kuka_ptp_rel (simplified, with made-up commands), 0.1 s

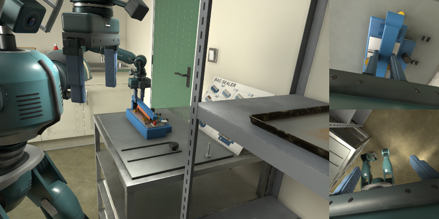R joints 152 36 -120 98 -42 96 -129, 378 -176 383, 0 0 -100, 0 -100 0, 110. L joints 48 122 -65 108 -77 74 117, 215 589 135, -4 6 -100, 79 62 1, 25. Torso joints 362. Base. Camera 577 -549 481, -18 93 -31, 98 21 5

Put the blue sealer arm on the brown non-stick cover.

R: PTP_REL {A1 0.03, A2 0.01, A3 0.01, A4 -0.03, A5 0.02, A6 0.05, A7 -0.01}
L: PTP_REL {A1 0.02, A2 0.05, A3 0.05, A4 0.03, A5 0.02, A6 0.05, A7 -0.01}
L: GRIP(0.0)
